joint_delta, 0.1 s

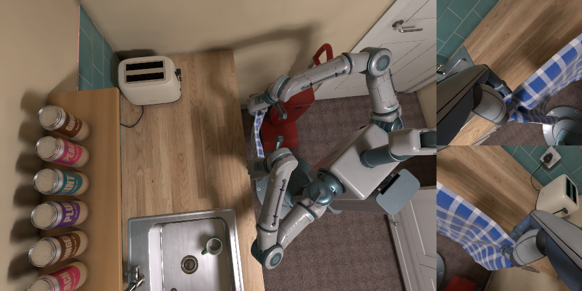R joints 130 8 75 84 -38 -78 46, 465 137 378, -15 -18 -97, 65 72 -24, 0, tips 17 42 122, 20 59 122, 1 51 124, -13 47 120, -27 50 106. L joints 77 95 146 139 -1 -162 166, 296 289 375, -22 -26 -94, -62 -71 34, 0, tips 18 -39 120, 22 -53 121, 4 -47 123, -13 -48 119, -28 -50 106. Torso joints 791. Camera 313 505 1358, 16 -15 -98, -68 -74 0

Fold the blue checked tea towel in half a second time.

R456468500460457532483500t503530482i500483494m504487493r500500500l500500500 L586535350495317632328500t501474486i498517493m501509495l500499501
